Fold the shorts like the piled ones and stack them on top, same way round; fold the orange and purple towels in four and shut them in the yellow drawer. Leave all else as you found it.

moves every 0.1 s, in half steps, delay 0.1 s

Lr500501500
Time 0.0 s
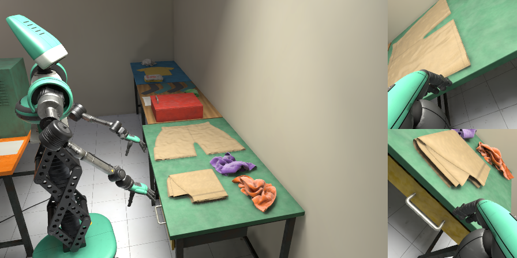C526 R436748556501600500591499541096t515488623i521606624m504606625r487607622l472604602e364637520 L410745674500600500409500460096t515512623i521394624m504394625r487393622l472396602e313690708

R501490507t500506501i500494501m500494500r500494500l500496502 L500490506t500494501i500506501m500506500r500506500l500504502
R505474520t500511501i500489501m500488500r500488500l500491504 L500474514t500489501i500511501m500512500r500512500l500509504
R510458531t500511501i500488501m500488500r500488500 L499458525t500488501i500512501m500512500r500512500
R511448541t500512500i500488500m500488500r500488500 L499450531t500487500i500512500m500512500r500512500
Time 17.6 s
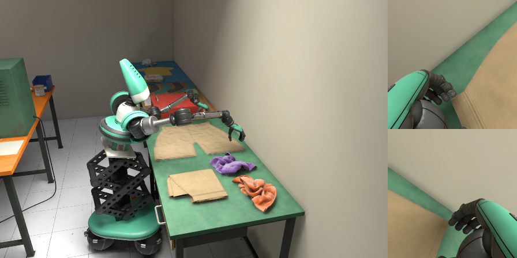C526 R577740711499600500597501523052t515513624i521580625m504580625r488581622l473583609e488676654 L525742809500600500403500477052t515487624i521420625m504420625r488419622l473417609e427732805

R531534518500498497500e519562523 L522526515
R529532516e516578517 L521524513
R518522508e511560509 L517520509
R507510499e506530500 L512512507
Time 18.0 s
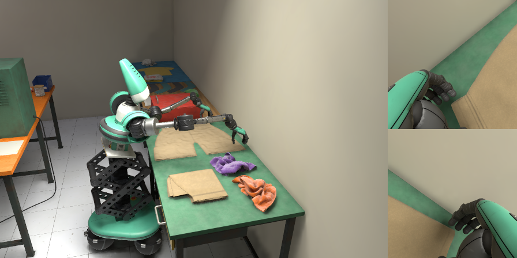C526 R583747714500600500597500524052t515513624i521580625m504580625r488581622l473583609e491690658 L530747812500600500403500477052t515487624i521420625m504420625r488419622l473417609e428731803

Re501504499 L506504503
R499498501
hold
L499502501
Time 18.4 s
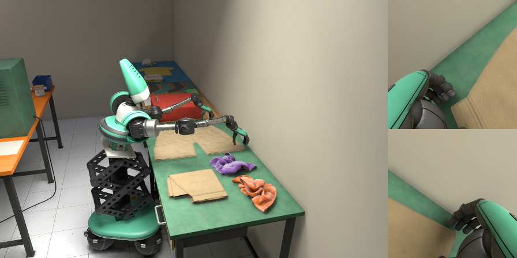C526 R583747714500600500597500524052t515513624i521580625m504580625r488581622l473583609e491690658 L531748812500600500403500477052t515487624i521420625m504420625r488419622l473417609e429731803

hold
hold
R499498499
hold
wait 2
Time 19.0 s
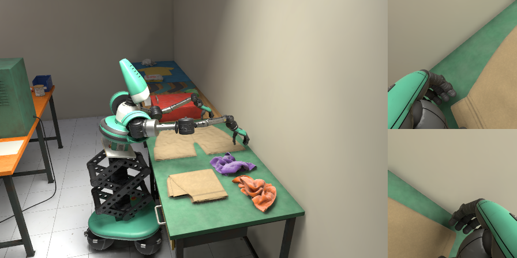C526 R583747714500600500597500524052t515513624i521580625m504580625r488581622l473583609e491690658 L531749813500600500403500477052t515487624i521420625m504420625r488419622l473417609e428731803

R500502500503500500500 L499502499
R500508500507500499500 L497508497
R500514500510500499500 L497512497
R503518500511500500500 L497514497500500497500
R503518500511500500500 L497516497
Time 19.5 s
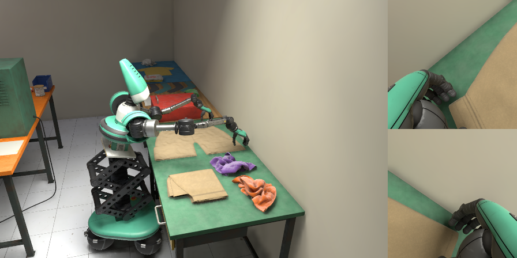C526 R583749714501600505597498524052t515513624i521580625m504580625r488581622l473583609e491692656 L531750812500600500403500477052t515487624i521420625m504420625r488419622l473417609e427733803

R501518501513500499500 L494518497
R501518501513500499500 L496516496501500499500
R503518500511500498500 L496516496
R503514500510500499500 L497512497500500497500
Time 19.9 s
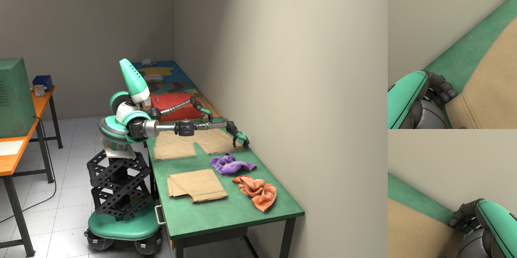C526 R584754715501599514597496524052t515513624i521580625m504580625r488581622l473583609e491692654 L530754811502600501403502477052t515487624i521420625m504420625r488419622l473417609e426735803

R500510500507500499500 L499508499
hold
hold
R500504500
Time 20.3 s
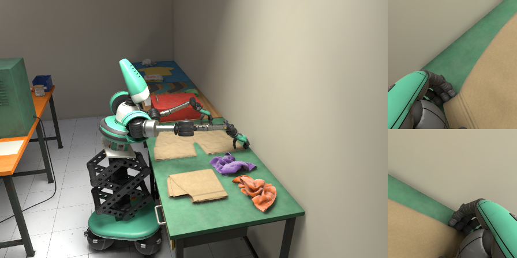C526 R584755715502598518597494523052t515513624i521580625m504580625r488581622l473583609e491692654 L530755811503600501403503477052t515486624i521420625m504420625r488419622l473417609e425736803

hold
Rt500503500i500497500m500497500r500497500l500497500 Lt500497500i500503500m500503500r500503500l500503500
R500506500t500505500i500495500m500495500r500495500l500494500 L500506500t500495500i500505500m500505500r500505500l500505500
R500510500m500495500r500495500 L500508500i500505500r500505500l500506500
R499510501t500505500i500495500m500495500r500495500l500495500 L497508500i500505500m500505500r500505500l500505500
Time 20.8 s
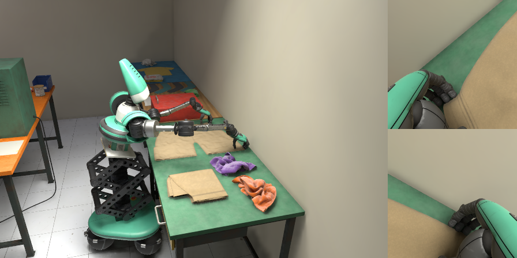C526 R584755715502598519597494523046t515515624i521576625m504576625r488577622l473577609e491692654 L529756811503600501403503477046t515485624i521424625m504424625r488423622l473422609e425736803

R497510500i500496500m500495500r500495500l500495500 Lt500495500i500505500m500505500r500505500l500505500
Rt500505500i500496500m500495500r500495500l500495500 L499508501i500505500m500505500r500505500l500505500
R499510499i500496500m500495500r500495500l500495500 L497508500t501495500i500505500m500505500r500505500l500505500
R497510500t500505500i500496500m500495500r500495500l500495500 L497508500i500505500m500505500r500505500l500505500
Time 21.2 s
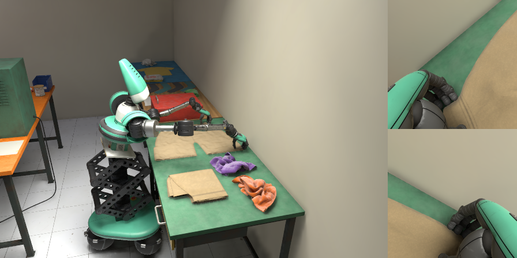C526 R583755715502598519597494524038t515518624i521571625m504571626r488571622l473572609e491692653 L528756811503600500403503477038t514482624i521429626m504429625r488429622l473428609e424737803

R497510500t500505500i500496500m500494500r500495500l500495500 L497506500t501495500i500506500m500505500r500505500l500505500
R497510500t500505500i500496500m500494500r500495500l500495500 L497506500t501495500i500506500m500505500r500505500l500505500
R497510500t500505500i500496500m500494499r500495500l500495500 L497508500t501495500i500506500m500505500r500505500l500505500
R497510500t500505500i500496500m500494499r500495500l500495500 L497508500t501495500i500506500m500505500r500505500l500505500
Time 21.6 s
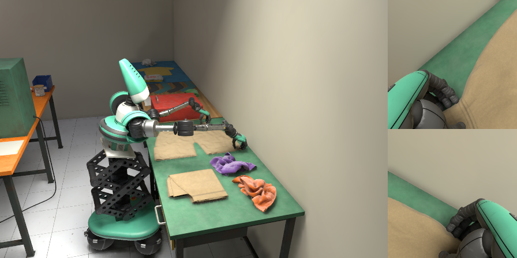C526 R582755715502598519597494523028t515522624i521566625m504564626r488565622l472565609e491691652 L528756810503600501403503477028t514478624i521435626m504435626r488435622l472434609e423738803

R499510499t500505500i500496500m500495500r500495500l500495500 Lt501495500i500506500m500505500r500505500l500505500
R497510497t500505500i500496500m500495500r500494500l500495500 L499508501t501494500i500507500m500506500r500505500l500505500
R496510498t500506500i500496500m500495500r500494500l500495500 L496508501t501494500i500507500m500506500r500505500l500505500
Rt500506500i500496500m500495500r500494500l500495500 L496508501t501493500i500508499m500506500r500505500l500505500
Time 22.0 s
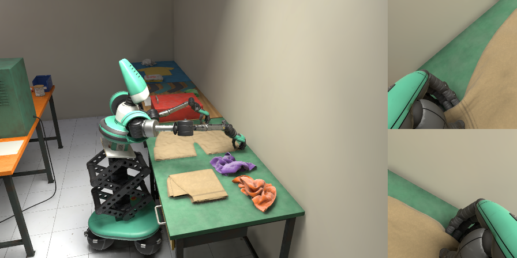C526 R581755715502598519597494524019t516526624i521561625m504558625r488558622l472559609e490691651 L527756810503600501403503477018t514474625i521442626m504441626r488441622l472441609e423738804

R499510499t499506500i500496500m500495500r500494500l500495500 L496508501t501493500i500508499m500506500r500505500l500505500
R499510499t499506500i500496500m500495500r500494500l500495500 Lt501493500i500508499m500506500r500505500l500505500
R496510498t499507500i500495500m500494500r500494500l500495500 L499508501t501492500i500507499m500506500r500505500l500505500
R496510498t499508499i500495500m500494499r500494499l501495500 L496508501t501496499i500506498m500506499r500506500l500505500
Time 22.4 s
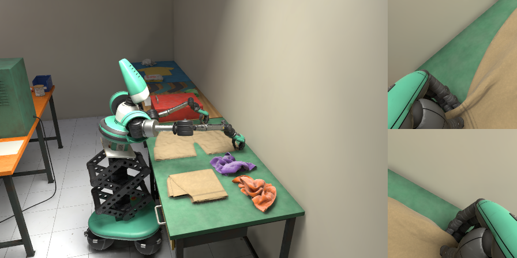C526 R580755715502598519597493523010t516530625i521557625m504553626r488551622l472553609e490690650 L526755810503600501403503477007t514470625i522448626m504448626r488447622l472447609e422739804

Rt499509499i500495500m500494500l501496500 L496508501t501489497i499506498m500503498r500506500l501504500
R496510498t499504499i500494500m500495500 L496508501t503474491i498513495m500507496
Ri500494499m500501500 L496508501t505462484i497518491m501510494
R497512497i500493498m500501499 Lt506459481i497521490m501511494
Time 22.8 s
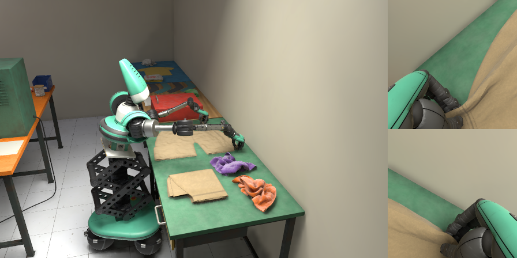C526 R580755714503598519597493523003t516532625i521552626m504549626r488547621l473549609e490689649 L525755810503600500403503477003t514468625i521451625m504450626r488453622l473451609e421739804

Rt500518495i499492497m500496498
Rt502531488i498487494m501491497 Lm500512494
Rt503540480i498481490m501488494
Rm501489494 Lt506460481i497522489
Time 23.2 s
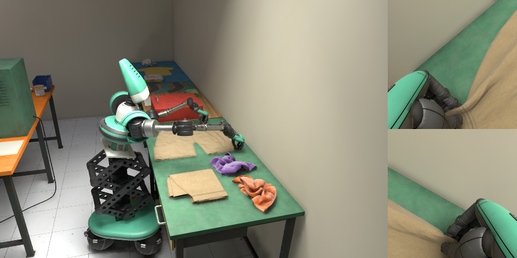C526 R579755714502598519597493523000t516535625i519551626m505548625r488547621l473549609e490689649 L525755810503600500403503477001t514467625i522450625m502450625r488453622l473451609e421740804

Lm503512494
hold
Rt503538481i499479490
hold
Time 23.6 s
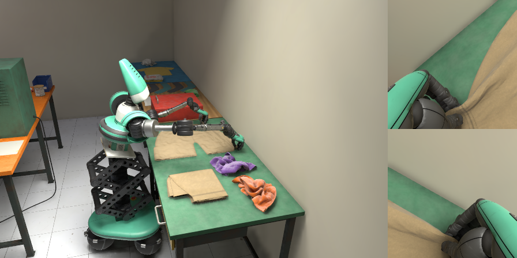C526 R579755714502598519597493524000t517536625i520552626m503548625r488547621l473549609e490689649 L525755810503600501403503477002t514466625i521450626m506449626r488453622l473451609e421740804

hold
R497498497 L499500501500500500500
R493486496499502499500 L497492500501500499500
R487470495497502497500 L494480500502500496500
R482456495497500494500 L490468498502500493500
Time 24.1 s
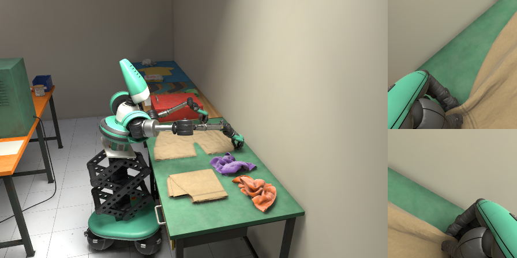C526 R578752714503598518597493523000t517537625i521552626m503549625r488547621l473549609e489687647 L524754810504600501403505477001t514466625i521450626m506449627r488453622l473451609e421740805

R479452495497500494500 L487468498502500493500
R476456495496500496500 L487472498502500493500
R476460495496500496500 L490478498
R476462495496500496500 L490480498502500496500
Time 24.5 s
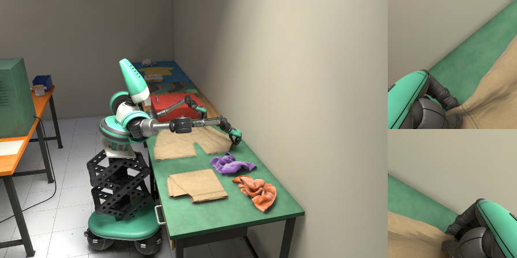C526 R573743713508599515597489523000t517537625i521552626m503549625r488547621l473549609e486681641 L522748809509600502403509477001t514466625i521450626m506449627r488453622l473451609e419740806

R473462495496500496500 L490480498502500496500
R470462495495502494500 L489482500500500494500
R470464495495502494500 L489482500500500494500
R469466493496500496500 L490484498502500496500
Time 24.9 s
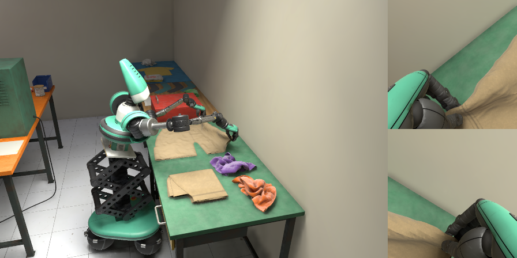C526 R568735711512599512596485522000t517537625i521552626m503549625r488547621l473549609e483676636 L520744809513599503404513477001t514466625i521450626m506449627r488453622l473451609e417741807

R466466493496500496500 L490484495502500496500
R465466492496500496500m502488494 L489486497502500496500
R463466493495500494500 L487488498502500496500
R462468495493502496500 L489490497500500494500
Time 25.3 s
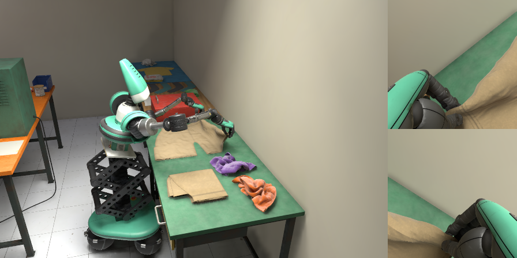C526 R561727710517598509596482523000t517537625i521552626m503548626r488547621l473549609e479673631 L518741808516599504404517477001t514466625i521450626m506449627r488453622l473451609e415742808

R459470494494502497500i498478490 L490492498500500494500
R461472493496500496500 L490492498502500496500
R468478492496500496500 L490496498
R478484494 L493498498500500497500
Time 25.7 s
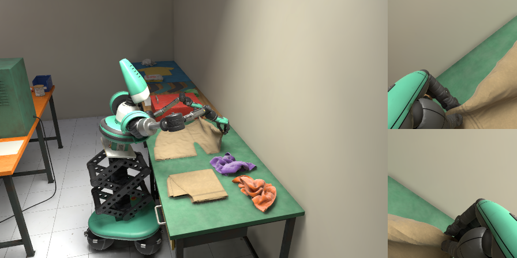C526 R552721708520598505595479522000t517537625i522552626m503548626r488547621l473549609e476670627 L516739808519598505405520477001t514466625i521450626m506449627r488453622l473451609e413744808

R489492500t503538481
R496498501
hold
Rt503538480i497478489 L499498499
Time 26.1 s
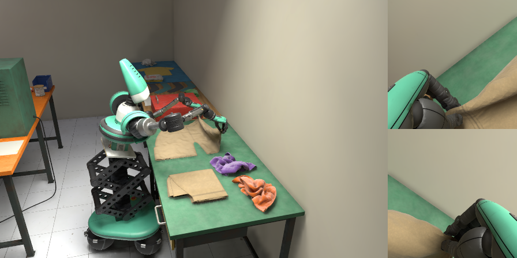C526 R551721708520598505595479523000t518537625i522552626m503548626r488547621l473549609e475670626 L516739808520598505405521477001t514466625i521450626m506449627r488453622l473451609e412744808

hold
hold
hold
hold
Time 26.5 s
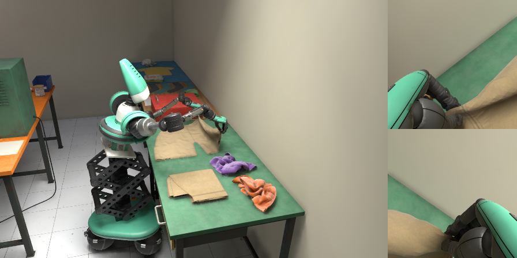C526 R551721708520598505595479523000t517537625i521552626m503548626r488547621l473549609e475670626 L516739808520598505405521477001t514466625i521450626m506449627r488453622l473451609e412744808

hold
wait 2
R496486498
R493472498
R489458497
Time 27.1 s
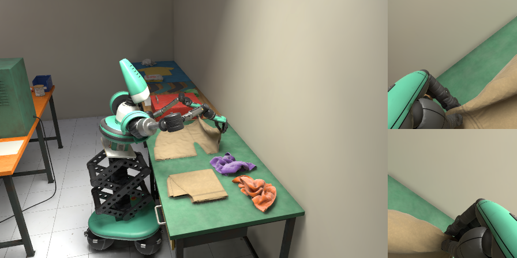C526 R551718708520598505595479522000t517537625i521552626m503548626r488547621l473549609e475669626 L516739808520598505405521477001t514466625i521450626m506449627r488453622l473451609e413744808

R486452497
R485448495
R486450497
R489460497
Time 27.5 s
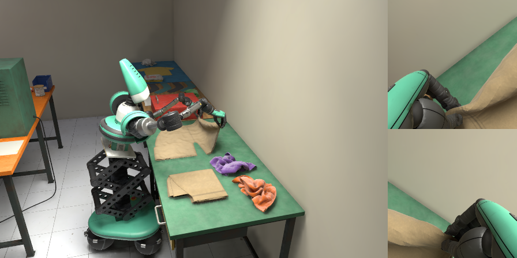C526 R548708707520598505595479522000t517537625i521552626m503548626r488547621l473549609e472667624 L516739808520598505405521477001t514466625i521450626m506449627r488453622l473451609e412744808

R493472498
R496486498
hold
hold
